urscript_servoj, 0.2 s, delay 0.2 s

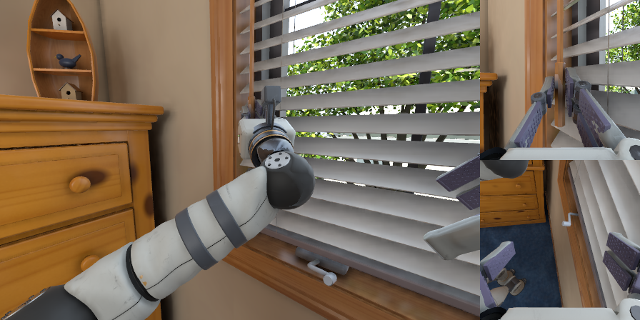R joints 156 73 106 123 116 93 23, 320 -234 1131, 60 32 -73, 58 -81 12, 120. L joints 105 -10 121 75 -30 73 65, 592 -80 1246, 92 3 40, 3 -100 1, 16. Torso joints 399. Camera 142 -10 1220, 98 -10 -17, -10 -100 0
servoj([2.7212, 1.2722, 1.8473, 2.1394, 2.0293, 1.6264, 0.4032]) # right
rq_move(0) # right
servoj([1.8404, -0.1803, 2.1089, 1.3035, -0.5255, 1.2743, 1.1429]) # left
rq_move(222) # left
set_torso([0.399])

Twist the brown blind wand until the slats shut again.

servoj([2.7215, 1.2745, 1.8478, 2.1404, 2.0303, 1.6262, 0.4025]) # right
servoj([1.7975, -0.0439, 2.1460, 1.4597, -0.3857, 1.0960, 1.1297]) # left
rq_move(200) # left
